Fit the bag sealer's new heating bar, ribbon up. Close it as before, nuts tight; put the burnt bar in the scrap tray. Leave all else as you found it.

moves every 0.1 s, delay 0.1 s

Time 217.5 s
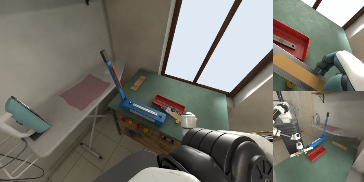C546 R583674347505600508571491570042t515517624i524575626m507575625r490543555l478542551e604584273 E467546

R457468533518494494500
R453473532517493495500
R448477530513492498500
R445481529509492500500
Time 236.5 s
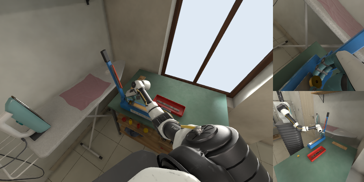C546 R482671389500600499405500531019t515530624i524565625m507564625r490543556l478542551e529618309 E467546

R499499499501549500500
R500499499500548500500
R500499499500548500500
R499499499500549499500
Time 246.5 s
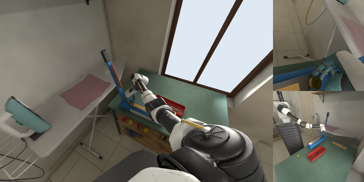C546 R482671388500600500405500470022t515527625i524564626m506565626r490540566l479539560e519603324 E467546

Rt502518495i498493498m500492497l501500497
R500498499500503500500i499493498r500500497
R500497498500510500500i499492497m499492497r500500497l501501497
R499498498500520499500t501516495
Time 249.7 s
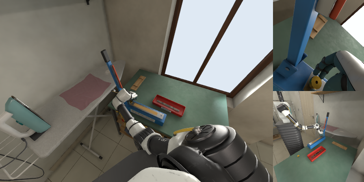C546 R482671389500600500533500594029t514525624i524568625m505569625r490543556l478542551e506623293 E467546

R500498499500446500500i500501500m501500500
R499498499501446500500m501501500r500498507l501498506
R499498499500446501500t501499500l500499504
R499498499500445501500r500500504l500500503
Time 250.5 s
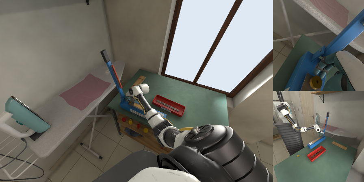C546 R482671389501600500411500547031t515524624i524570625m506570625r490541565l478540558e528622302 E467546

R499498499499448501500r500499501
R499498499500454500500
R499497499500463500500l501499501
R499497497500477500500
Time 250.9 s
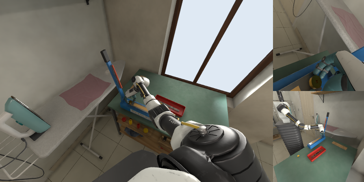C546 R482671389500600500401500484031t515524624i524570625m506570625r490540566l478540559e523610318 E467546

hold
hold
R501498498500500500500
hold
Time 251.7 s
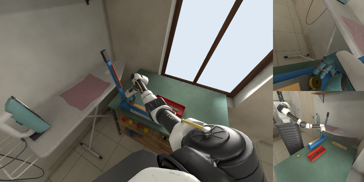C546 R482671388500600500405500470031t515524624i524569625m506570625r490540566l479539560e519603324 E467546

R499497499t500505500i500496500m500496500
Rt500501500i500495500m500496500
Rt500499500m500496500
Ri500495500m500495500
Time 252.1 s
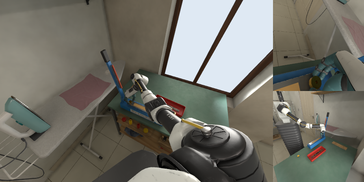C546 R481671388500600500405500470023t515527625i524564625m506565625r490540566l479539560e519603324 E467546

Rt500506499i499499500m500499500
Rt501514497i499497499m500497499r500501498l500500498
Rt501520494i498494497m500495497r500500497
Ri499492497m500493496l501500497
R500498498500502500500t501518494i499491497m499491496r500500497
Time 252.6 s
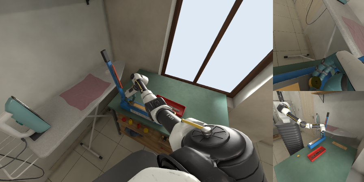C546 R482671389500600500405500470020t516529624i524564625m506564625r490540564l479539558e519603324 E467546

R499498498500509500500t501517495r500500497l501501497
R499498499500519500500
R500498498500531500500r500500497l500500498
R500498498500540500500m500492497r500500497l500500498
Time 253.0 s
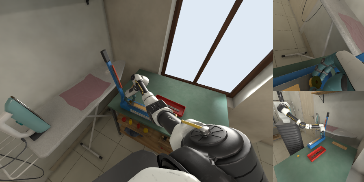C546 R482671388500600500402500481019t516529624i524563625m506564625r491540561l479540555e522607321 E467546

R499498498500545500500t501517495l500500498
R499498499500547500500t501512497i498494499m500494498r499501498l500501498
R499498499501548500500r499501498
R499498499501548500500t501514497m500493498l500501499
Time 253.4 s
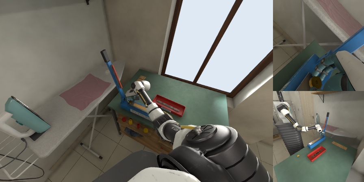C546 R481671388500600499407500536019t515529624i524563625m506564625r491540558l479540553e529619307 E467546

R499498499500549500500t501513497m500494498r500501499l500501499
R500498499500549500500t502515496i499493498m500493498
R500498499500549500500t502517495i499492497m500492497r500502499l500501499
R500498499500547499500t502518494i499491497m500491496
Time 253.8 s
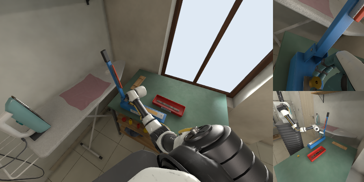C546 R481671389499600500446500584020t514529625i524563626m506564625r490541557l478541552e524626295 E467546

R499498499500548499500
R500498499500548499500
R500498499500549499500t503518495
R500498499500547499500
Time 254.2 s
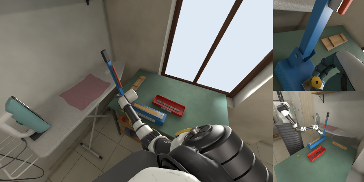C546 R482671389499600500505500600019t514529624i524563625m506564625r490543556l478542551e513626290 E467546

R500498499500542499500t503514496i498493498m500493497
R500498499500533499500
R500497499500520500500
Rt502513497i499494498m500494498
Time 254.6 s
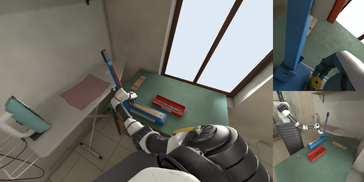C546 R482671389500600500556500583019t515529624i524563625m506564625r490543556l478542551e503621295 E467546

hold
hold
R500498499500498500500t501509498i499496499m500496499
R500498499500495500500t500502500i500499500m500499500
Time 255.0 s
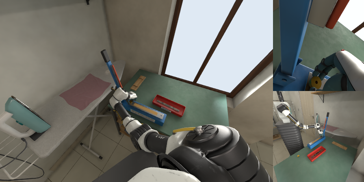C546 R482671389500600500562500578020t515529625i524563625m506564625r490543556l478542551e502620296 E467546

R500498499500487500500t500498500i500502500m500501500
R500498499500479500500t500497500i500504500m500504500
R500499499500465500500t500495500i500506500m500506500r500500501l500500501
R500499498500453500500t500496499r500500503l500498504
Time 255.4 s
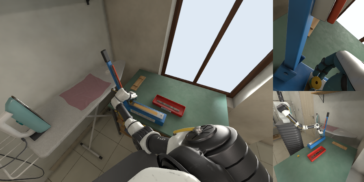C546 R482671389500600499545501589025t515526625i524566625m506567625r490543556l478542551e504622294 E467546

R500499498501447500500t500498500m500502500r500499503l500499503
R500498499501445500500r500498507l501498505
R500498499501446500500t500501500l500500503
R500498499500446501500r500500504l500500503
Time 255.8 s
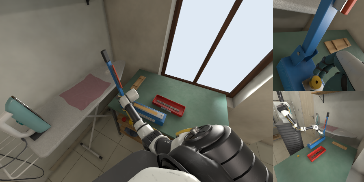C546 R482671389501600500479500598032t515523625i524570626m506570626r490541561l478540555e516626291 E467546

R499498499500445501500r500500502l500500502
R499498499499445501500r500500502
R499497499500445501500
R500498499499446501500l501500501
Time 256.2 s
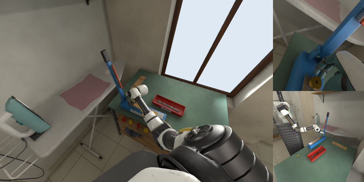C546 R481671389501600500420500560031t515524624i524570626m506570626r490541565l478540558e527624299 E467546

R500498499499446500500
R499497499499448500500
R499497499500455501500l500499501
R499497498500465501500
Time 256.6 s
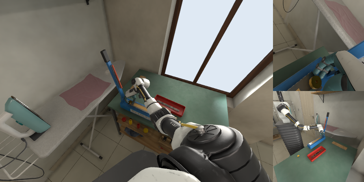C546 R481671389501600500400501495031t515524624i524570626m506570626r490541566l479540559e525613315 E467546

R500498497500478500500
R500497497
hold
R500498499500500500500
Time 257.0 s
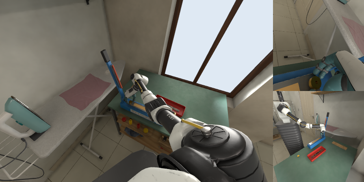C546 R482671388500600500405500470031t515524624i524570626m506570626r490541566l478539560e519604323 E467546

R500498499
hold
Rt500505500i500494500m500494500
hold
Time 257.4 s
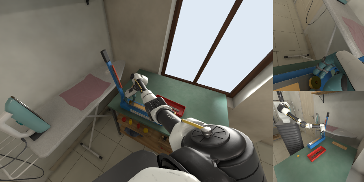C546 R481671389500600500405500470031t515524624i524570626m506570626r490541566l478539560e518603324 E467546

Rt500505500i500494500m500494500
Rt500499500i500494500m500494500
Rt500502499i500498499m500499499
Rt500508498i499496498m500497498l501500499
Rt501516496i499495498m499495497r500500497l501500497
Rt502520495i498492498m499492497
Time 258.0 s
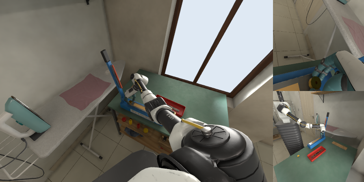C546 R481671388500600500405500470022t515526624i524563625m507563625r490541566l479539559e519603324 E467546

R500497498500503500500t502518495r500500497
R499498498500510500500i498491497r500500497l501501497
R499498499500520500500i499491497
R500498499500532500500r500500497
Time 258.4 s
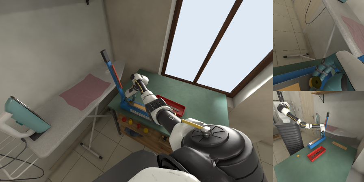C546 R482671388500600500403500474020t515528624i523563626m506563625r490540562l479539556e520605322 E467546

R500498498500541500500r500500497l500500498
R500498498501546500500
R499498498501547500500r500501497l500500498
R499498499500548500500
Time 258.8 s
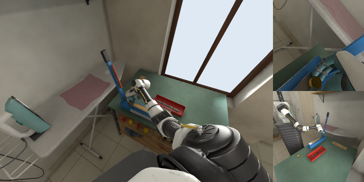C546 R482671388500600500402500522019t515529624i524563625m506563625r490540559l479540553e528617310 E467546

R499498499500548500500
R499498499500548500500r499501499l500501499
R499498499501548500500
R499498499500548500500
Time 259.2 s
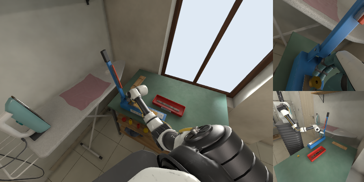C546 R482671389500600500434500575019t515528624i524563625m506563625r490541557l479540552e526625297 E467546

R499498499500548500500r500501499l500501499
R499498499500549499500
R499498499500548499500
R499498499500548499500
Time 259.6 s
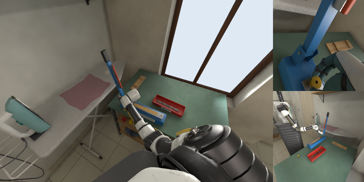C546 R482671389499600500491500600019t515528624i524563625m506563625r490542556l478541551e516626290 E467546

R500498499500546499500
R500497499500542499500
R500497499500533499500
R500497499500518500500t502513496i499494498m500494497r500501500
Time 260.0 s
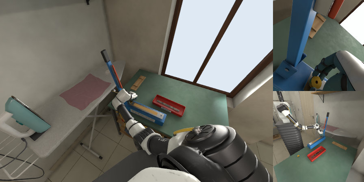C546 R482671389500600500549500587019t515529624i524563625m506563625r490542556l478542551e504622294 E467546

Rt502512497
hold
Rm500494498
hold
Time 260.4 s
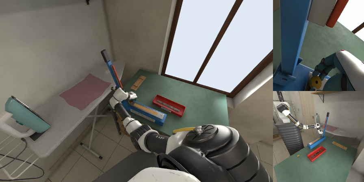C546 R482671388500600500562500579020t514528624i524563625m506564625r490543556l478542551e502620296 E467546

hold
R500497499500498500500t501508498i499497499m500496498
R500498499500495500500t500501500i500499500m500499500
R500498499500488500500t500498500i500502500m500502500
R500498499500479500500t500496500i500504500m500504500
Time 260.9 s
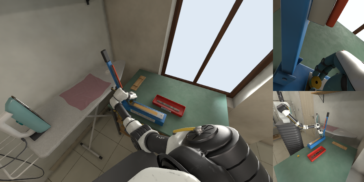C546 R482671389500600500560500580021t514527624i524563625m506564625r490543556l478542551e502620295 E467546

R499498499500465500500t500496500i500505500m500505500
R500499498500453500500
R500499498500447500500t500499500r500500503l500499501
R501498499500445500500i500501500m500501500r500498506l500498505
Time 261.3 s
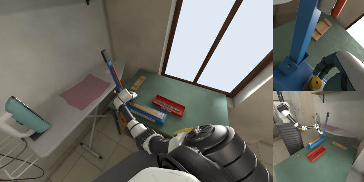C546 R482671389500600500523501597030t514523625i524568625m506568625r490543556l478542551e509624291 E467546

R500498499500445500500r500499504l500499504
R500498499500446501500t501501500m500501500r500498505l501499506
R499499499500445501500r500499504
R499498499500446501500r500498503l501499504
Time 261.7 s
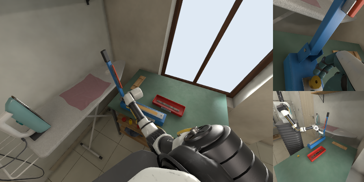C546 R482671389501600500454501589031t514523624i524569625m506569625r490542561l478540555e522626294 E467546

R499498499500445501500r500499503l500500502
R499498499499446501500
R499498499499446501500l500500501
R499497499499448500500
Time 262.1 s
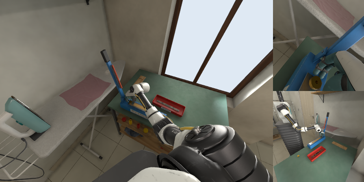C546 R481671389501600500407500537030t515524624i524569625m506570626r490540565l479539559e529620307 E467546

R500497498500455500500
R499497498500465501500
R500498497499478501500
hold
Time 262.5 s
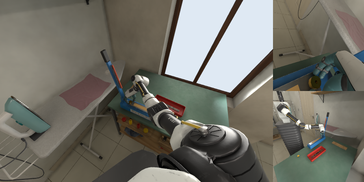C546 R481671389500600500402500478030t515524624i524569625m506570626r490540566l479539560e521606321 E467546

hold
hold
hold
Rt500505500i500495500m500495500
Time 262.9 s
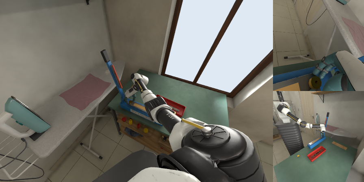C546 R482671388499600499405499470030t515524624i524569625m506570626r490540566l479539560e518603324 E467546

hold
Rt500505500i500495500m500494500
Rt499500500i499495500m500494500
Ri499499500m500494500
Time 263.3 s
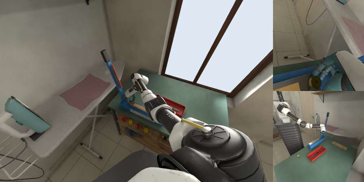C546 R482671389500600499405499470023t515527625i524565626m506565626r490540566l479539560e518603324 E467546

Rt500504499i499498499m500498499
Rt501512497i499496498m500497498r500501498l500500499
Rt502518495i499493498m500495497r500500497l501500497
R500498499501503500500t501514497i499494499
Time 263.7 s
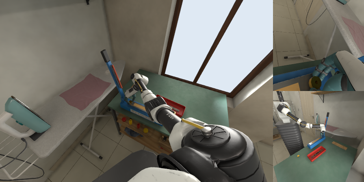C546 R482671389500600499405499470020t515528624i523564625m506563626r490540565l479539559e518603324 E467546

R499498498501510500500r500500497
R499498498501520499500t501512497i499493498r500500497l501500497
R500498498500532500500t502514496i499492498m500494497
R500498498500541500500i499493498r500500497
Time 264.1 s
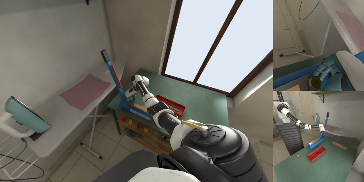C546 R482671389500600500401500487020t514529624i524564626m506563625r490540561l479539556e522608320 E467546

R500498498500546500500r500500497l500500498
R499498498500547500500t502515496i499492498m499493497l500500498
R499498498500547500500t503516495i499491497m499492497r500501498
R499498499500548500500t503517495l500501499
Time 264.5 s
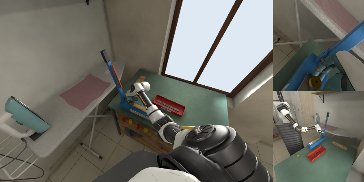C546 R482671388500600499410500544019t514529624i524564626m506563625r491540558l479539553e529620306 E467546

R499498499501549500500r499501499l500501499
R499498499501548500500r499501499
R499498499501548499500
R499498499500548499500r500501499l500501499
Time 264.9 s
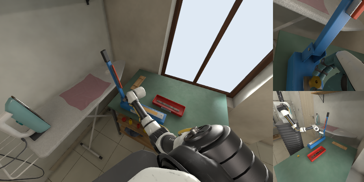C546 R482671389499600500453500588019t515529624i524564625m506563625r490541557l479540552e524626294 E467546

R498498499500549499500
R499498499500548499500
R499498499500547499500r500501499l500501499
R499498500500546499500
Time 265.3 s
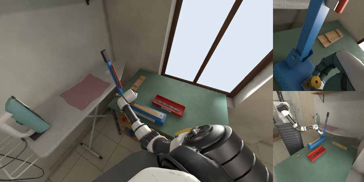C546 R482671389499600500514500599019t515529624i524564625m506563625r490542556l478541551e513626290 E467546

R499497500500542499500
R499497500500533499500
R499497500500519499500
hold
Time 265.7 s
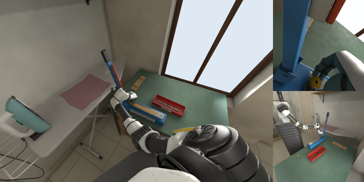C546 R482671389500600500560500580019t514529624i524563625m506563625r490542556l478542551e503621295 E467546

hold
hold
R499497500500498500500t503511497i499495498m500496498
R499497500500495500500t500502500i500499500m500499500
R499498499500487500500t500498500i500502500m500502500
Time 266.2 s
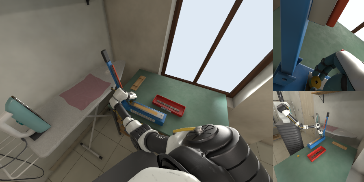C546 R482671389500600500562500579019t514529624i524563625m506563625r490542556l478542551e502620296 E467546

R499498499499478500500t500497500i500504500m500504500
R500498499499464500500t500496500i500506500m500506500r500499502l500499501
R500498499500453500500m500506500r500497503l501497503
R501499499500447500500t501498500m500504500r500498506l500499504
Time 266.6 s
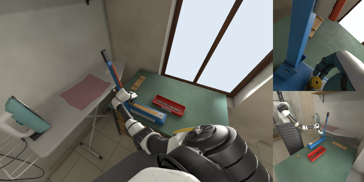C546 R482671389500600499539501592026t514525625i524567625m506567625r490542556l478542551e506623293 E467546

R500499498500446500500m500501500r500499504l501498504
R500498499500445500500r500500503l500499505
R499498499500445501500r500501504l501499504
R499498499500446501500l500500503
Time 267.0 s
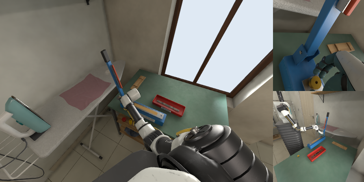C546 R482671389501600500470501595031t515524625i524570625m506570625r490540561l479539556e519626292 E467546

R499498499500446501500i499500500r500501503
R500498499500445501500r500500502l500500501
R500498499499445501500
R499498499499446500500
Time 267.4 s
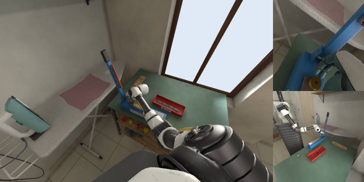C546 R481671389501600501415500553031t515524625i524570625m506569625r490541565l478539559e528622302 E467546

R499498499499448500500
R500498499499455500500
R499497498499464501500
R499497497500478501500
